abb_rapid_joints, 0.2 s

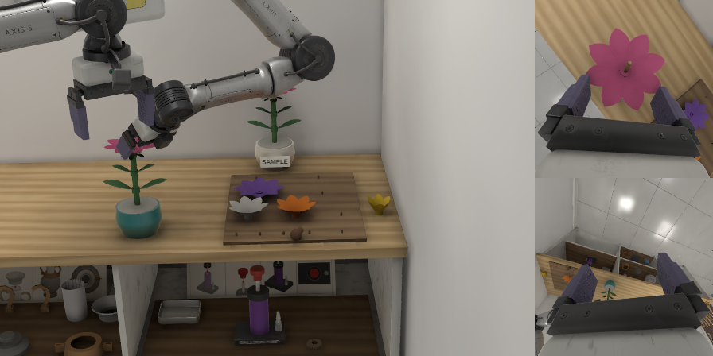R joints 76 35 -76 105 81 -98 68, 505 -139 492, 0 0 -100, 0 -100 0, 94. L joints 16 43 -99 131 53 -74 101, -34 119 235, -69 -16 -71, -23 97 -1, 94. Torso joints 594. Base. Camera 1715 -580 927, -80 46 -39, 52 86 -3
T_ROB_R: MoveAbsJ [76.4,35.4,-76.4,105.4,80.7,-98.3,68.0], vmax, fine, tool0;
T_ROB_R: g_MoveTo 94.0;
T_ROB_L: MoveAbsJ [15.7,43.3,-99.2,131.2,53.2,-73.7,101.1], vmax, fine, tool0;
T_ROB_L: g_MoveTo 94.0;
Set_torso [594.4];
Set_base [0.0,0.0,0.0];

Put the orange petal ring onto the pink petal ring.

T_ROB_L: MoveAbsJ [17.1,44.0,-98.6,133.6,54.7,-75.5,101.7], vmax, fine, tool0;
